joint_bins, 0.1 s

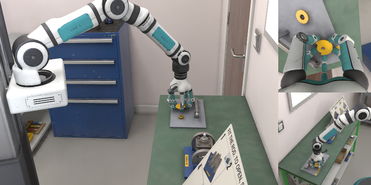R joints -11 62 75 0 43 -66, 685 124 876, 0 0 -100, 21 98 0, 55, tips 0 -36 147, 29 -10 148, 19 26 147, -23 31 147, -30 -10 147. Torso joints 802. Camera 198 -1186 1640, 19 88 -44, 97 -24 -5

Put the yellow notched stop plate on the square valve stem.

128 128 128 128 128 128 61 128 132 127 123 129 126 125 123 126 131 123 127 134 130 126 128
